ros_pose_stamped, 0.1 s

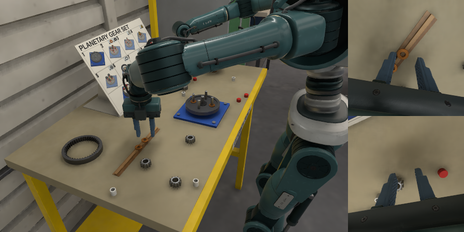R 527 -172 45, 1 0 -100, -14 -99 0, 33. L 466 252 41, -1 0 -100, -92 -39 0, 36. Base. Camera 58 828 563, 39 -74 -55, -90 -44 -4
right_pose: {position: {x: 0.5270, y: -0.1721, z: 0.0454}, orientation: {x: 0.998, y: -0.069, z: 0.005, w: 0.001}}
right_gripper: {position: 0.0327}
left_pose: {position: {x: 0.4656, y: 0.2518, z: 0.0413}, orientation: {x: 0.833, y: -0.553, z: -0.003, w: 0.000}}
left_gripper: {position: 0.0360}
base: {forward: 0.0000, left: 0.0000, turn_left: 0.000}

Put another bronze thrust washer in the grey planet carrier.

left_pose: {position: {x: 0.4686, y: 0.2538, z: 0.0343}, orientation: {x: 0.833, y: -0.553, z: -0.003, w: 0.000}}
base: {forward: -0.0001, left: 0.0000, turn_left: 0.000}
